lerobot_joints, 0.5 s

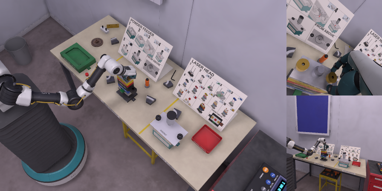R joints 49 22 81 18 -92 2, 613 -401 225, 0 0 -100, 99 -13 0, 17, tips 12 25 125, 19 70 126, 7 44 70, -10 42 62, -21 41 55. Torso joints 390. Base. Camera 11 -1171 1503, 38 40 -84, 73 -69 0
{"j1.pos": 48.9, "j2.pos": 22.5, "j3.pos": 80.9, "j4.pos": 17.7, "j5.pos": -92.5, "j6.pos": 2.1, "grip.pos": 17, "thumb_x.pos": 12.4, "thumb_y.pos": 25.4, "thumb_z.pos": 125.1, "index_x.pos": 18.9, "index_y.pos": 69.7, "index_z.pos": 125.8, "middle_x.pos": 6.8, "middle_y.pos": 44.4, "middle_z.pos": 70.1, "ring_x.pos": -9.7, "ring_y.pos": 41.9, "ring_z.pos": 62.0, "little_x.pos": -21.5, "little_y.pos": 40.6, "little_z.pos": 55.5, "t1.pos": 389.7, "forward.pos": 0.0, "left.pos": 0.0, "turn_left.pos": 0.0}

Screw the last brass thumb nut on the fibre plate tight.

{"j1.pos": 49.0, "j2.pos": 22.5, "j3.pos": 80.9, "j4.pos": 17.6, "j5.pos": -92.5, "j6.pos": 2.1, "grip.pos": 0, "thumb_x.pos": 8.6, "thumb_y.pos": 44.7, "thumb_z.pos": 124.1, "index_x.pos": 24.7, "index_y.pos": 49.6, "index_z.pos": 122.7, "middle_x.pos": 6.8, "middle_y.pos": 44.4, "middle_z.pos": 70.1, "ring_x.pos": -9.7, "ring_y.pos": 41.9, "ring_z.pos": 62.2, "little_x.pos": -21.2, "little_y.pos": 40.6, "little_z.pos": 55.5, "t1.pos": 389.7, "forward.pos": -0.1, "left.pos": 0.2, "turn_left.pos": 0.0}
